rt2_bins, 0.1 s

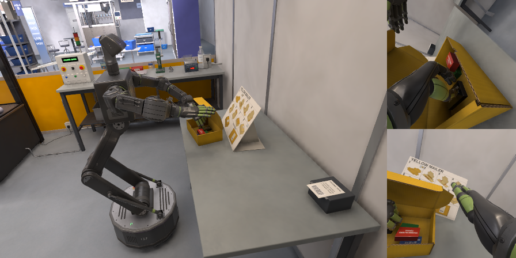R 467 -158 972, 49 24 -83, 87 -19 46, 30, tips 56 104 74, 27 144 97, 4 153 102, -18 145 98, -39 123 85. L 505 30 817, 38 -14 -92, -8 98 -18, 15, tips 14 -31 125, 24 -61 125, 6 -61 125, -10 -40 66, -22 -39 60. Base. Camera 286 -1303 1530, 11 88 -47, 98 -16 -8

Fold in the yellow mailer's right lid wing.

0 138 117 127 141 130 130 176 128 128 128 128 128 128 128 128 128 128 128 128 128 128 128 128 128 128 128 128 128 202 127 127 127 128 128 128 128 128 128 128 128 128 128 128 128 128 128 128
